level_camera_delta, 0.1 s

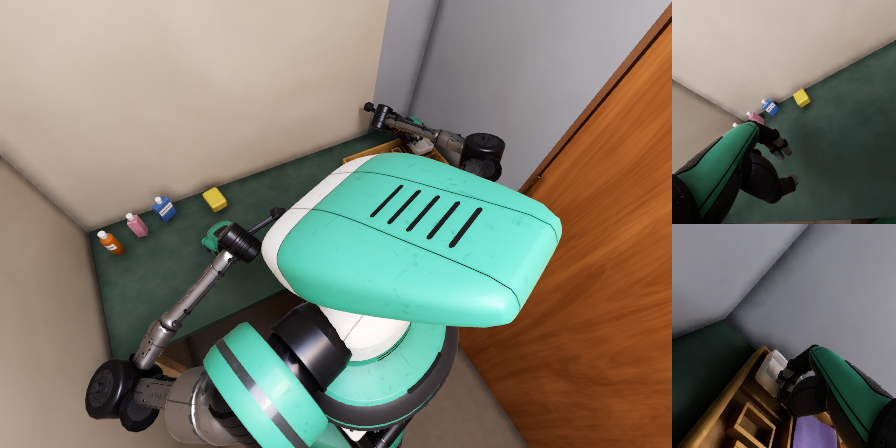R 304 871 890, 30 95 -1, 79 -25 56, 0, tips 15 41 123, 22 54 125, 6 53 125, -10 43 56, -22 41 51. L -213 761 391, 0 100 0, 70 0 -72, 27, tips 15 -26 124, 24 -68 125, 6 -67 125, -10 -41 66, -21 -40 60. Base. Camera 940, 4 85 53, 100 -4 0

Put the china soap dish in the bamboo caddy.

R499502499500500500500t501531484i498481491m499483490r500499500l501499500 L500500500500500500501t500501500i500500500m500500500r500500500l500500500 B500500500
